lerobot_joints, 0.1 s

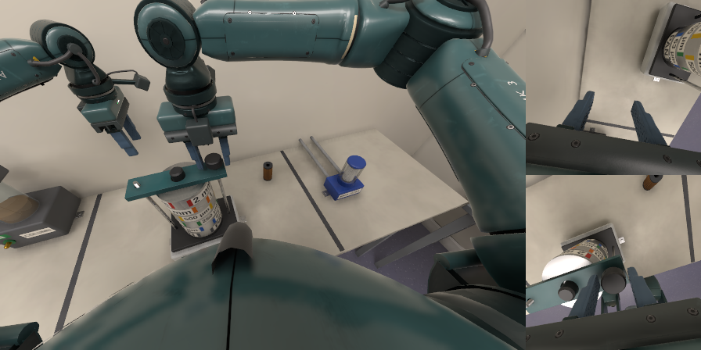R joints 106 5 -89 95 106 -92 -95, 371 61 295, 1 0 -100, 9 -100 0, 43. L joints 96 51 -87 91 -86 98 -38, 499 281 258, -1 1 -100, -98 -21 1, 57. Torso joints 427. Base. Head -7 50. Camera 106 -9 551, 64 -8 -76, -12 -99 0
{"right_j1.pos": 106.3, "right_j2.pos": 5.4, "right_j3.pos": -88.7, "right_j4.pos": 94.8, "right_j5.pos": 105.7, "right_j6.pos": -91.6, "right_j7.pos": -95.3, "right_grip.pos": 39, "left_j1.pos": 95.7, "left_j2.pos": 50.6, "left_j3.pos": -86.7, "left_j4.pos": 90.5, "left_j5.pos": -86.3, "left_j6.pos": 98.3, "left_j7.pos": -37.6, "left_grip.pos": 52, "t1.pos": 427.5, "forward.pos": 0.0, "left.pos": 0.0, "turn_left.pos": 0.0, "pan.pos": -6.9, "tilt.pos": 49.9}

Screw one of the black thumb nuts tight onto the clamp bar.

{"right_j1.pos": 104.0, "right_j2.pos": 5.2, "right_j3.pos": -86.2, "right_j4.pos": 94.6, "right_j5.pos": 103.7, "right_j6.pos": -94.1, "right_j7.pos": -121.7, "right_grip.pos": 39, "left_j1.pos": 95.7, "left_j2.pos": 50.6, "left_j3.pos": -86.6, "left_j4.pos": 90.5, "left_j5.pos": -86.2, "left_j6.pos": 98.3, "left_j7.pos": -37.6, "left_grip.pos": 52, "t1.pos": 427.1, "forward.pos": 0.0, "left.pos": -0.1, "turn_left.pos": 0.0, "pan.pos": -7.0, "tilt.pos": 49.9}
